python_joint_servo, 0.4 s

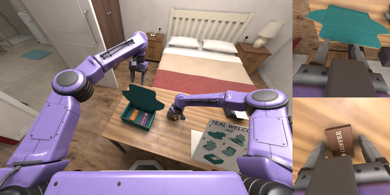R joints 98 38 45 95 -72 -57 48, 494 -218 15, 3 1 -100, 35 -94 0, 88. L joints 103 4 82 47 -19 -137 74, 568 52 310, -24 10 -97, -38 -93 0, 56. Torso joints 789. Base. Head 0 52. Camera 125 0 718, 62 0 -79, 0 -100 0
right.servo_j([1.709, 0.669, 0.792, 1.664, -1.262, -0.991, 0.844])
right.gripper.move(0.088)
left.servo_j([1.790, 0.070, 1.434, 0.826, -0.324, -2.398, 1.286])
left.gripper.move(0.056)
torso.move(0.789)
base.move(0.000, 0.000, 0.000)
head.move(-0.001, 0.907)

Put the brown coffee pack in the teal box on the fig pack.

right.servo_j([1.708, 0.667, 0.791, 1.661, -1.262, -0.991, 0.841])
right.gripper.move(0.051)
head.move(0.001, 0.907)
